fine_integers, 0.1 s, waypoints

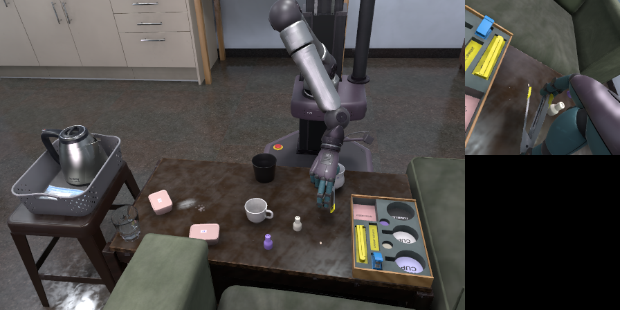R 542 44 91, 9 -2 -100, 97 -23 9, 91, tips 15 -5 124, 24 98 126, 6 103 125, -10 41 56, -22 41 51. Base. Camera 1445 7 908, -78 -22 -59, -21 97 -9
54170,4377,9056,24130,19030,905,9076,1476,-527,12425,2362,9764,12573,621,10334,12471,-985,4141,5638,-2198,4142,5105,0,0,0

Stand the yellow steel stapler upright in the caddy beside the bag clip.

56472,7941,11056,21973,17857,-2294,7687,1471,1061,12621,2371,9211,12668,587,9359,12558,-988,4332,5568,-2165,4144,5085,-22,-28,-1
